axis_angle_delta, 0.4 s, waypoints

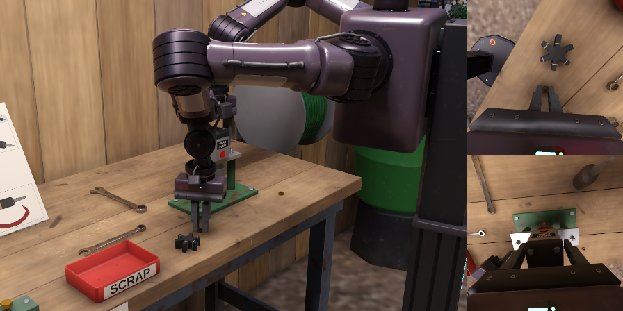R 448 36 154, 0 0 -100, -27 -96 0, 76. L 390 210 15, 0 0 -100, 96 27 0, 12. Base. Camera -168 1164 578, 42 -84 -33, -89 -45 1

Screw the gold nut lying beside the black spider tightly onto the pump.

right position: -0.9 -0.7 7.8; rotation: 0.01 -0.01 1.00 4.9
left position: -0.1 0.0 0.1; gripper: 0.0
base: 0.0 0.0 0.0
